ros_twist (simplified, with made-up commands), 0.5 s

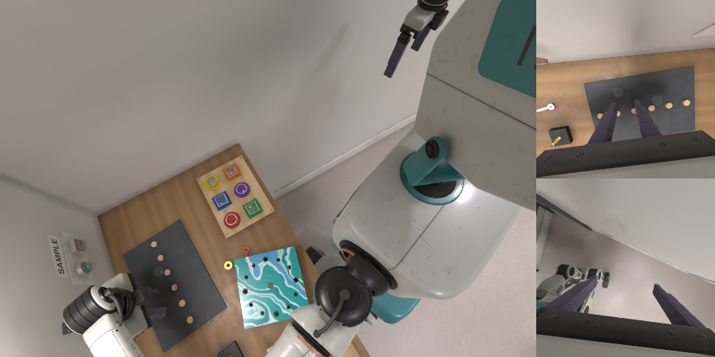R 308 -404 224, 0 0 -100, 0 -100 0, 128. L 349 561 76, 0 -1 -100, 98 -22 0, 40. Base. Camera 122 301 835, 32 -24 -92, -71 -70 -6

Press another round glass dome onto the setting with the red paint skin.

right_twist: {linear: {x: 0.000, y: 0.000, z: 0.000}, angular: {x: 0.00, y: 0.00, z: 0.00}}
right_gripper: {position: 0.128}
left_twist: {linear: {x: -0.020, y: 0.050, z: -0.044}, angular: {x: 0.00, y: 0.00, z: 0.00}}
left_gripper: {position: 0.040}
cmd_vel: {linear: {x: 0.000, y: 0.000}, angular: {z: 0.000}}
